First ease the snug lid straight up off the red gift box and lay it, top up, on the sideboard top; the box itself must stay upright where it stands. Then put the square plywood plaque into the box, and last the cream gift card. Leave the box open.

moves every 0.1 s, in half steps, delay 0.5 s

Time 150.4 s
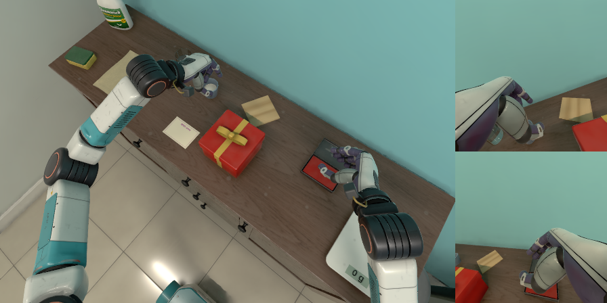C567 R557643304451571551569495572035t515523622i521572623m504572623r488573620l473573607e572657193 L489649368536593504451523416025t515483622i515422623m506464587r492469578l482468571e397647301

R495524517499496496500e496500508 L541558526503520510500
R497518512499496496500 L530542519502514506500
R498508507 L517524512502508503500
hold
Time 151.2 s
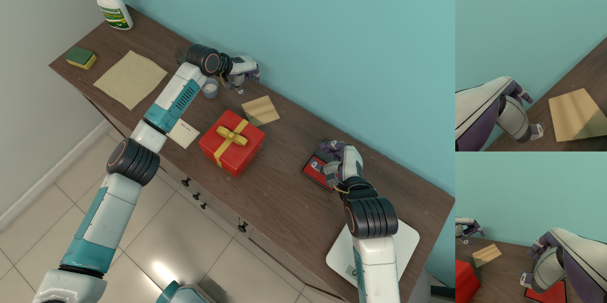C567 R556655312454575547564492576035t515523622i521572623m504572623r488573620l473573607e569659197 L514672381519598496422513439025t515483622i515422623m506464587r492469578l482468571e439642304

hold
L497498500
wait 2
L500500500
L499512498
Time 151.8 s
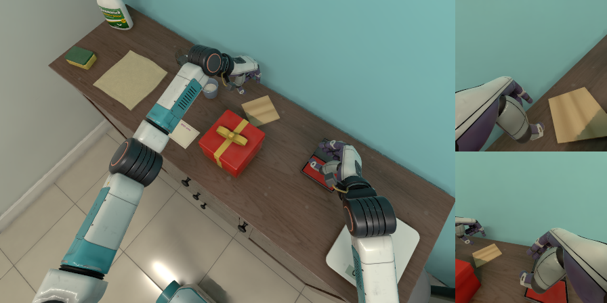C567 R556655312454575547564492576035t515523622i521572623m504572623r488573620l473573607e569660197 L514672381519598497421513440025t515483622i515422623m506464587r492469578l482468571e441641303

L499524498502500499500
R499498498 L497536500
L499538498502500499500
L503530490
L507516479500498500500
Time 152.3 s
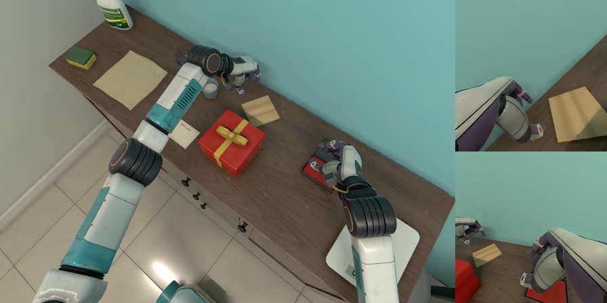C567 R556655312454575547564492576035t515523622i521572623m504572623r488573620l473573607e569660197 L514673381519598497421513440025t515483622i515422623m506464587r492469578l482468571e441641303

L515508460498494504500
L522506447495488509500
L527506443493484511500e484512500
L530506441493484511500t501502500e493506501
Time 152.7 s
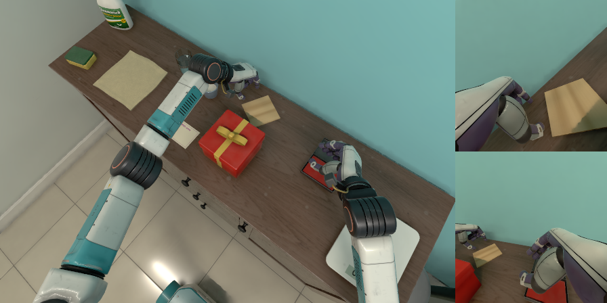C567 R556655312454575547564492576035t515523622i521572623m504572623r488573620l473573607e569660197 L514680381520598497421514440025t515483622i515422623m506464587r492469578l482468571e439646303

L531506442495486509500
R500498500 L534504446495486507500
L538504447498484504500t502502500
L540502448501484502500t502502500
